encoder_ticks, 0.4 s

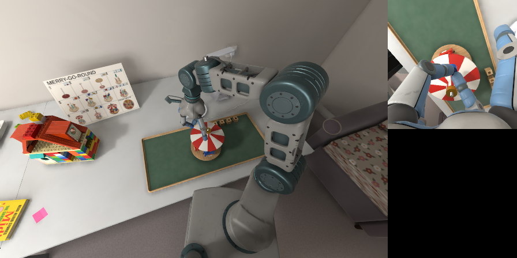R joints 25 -79 14 101 -1 64 101, 425 241 971, 0 2 -100, 70 -71 -1, 1, tips 0 -9 157, 98 0 155, 0 11 156, -98 0 156. Torso joints 562. Base. Head 8 55. Camera 11 173 1524, 57 8 -82, 14 -99 0
2327,1145,2202,3202,2036,2776,3198,1,0,-9,157,98,0,155,0,11,156,-98,0,156,562,0,0,2048,2139,2674

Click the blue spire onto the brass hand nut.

2410,1141,2109,3278,2033,2802,3122,0,0,-5,154,97,0,155,0,3,152,-97,0,156,562,0,0,2048,2139,2674
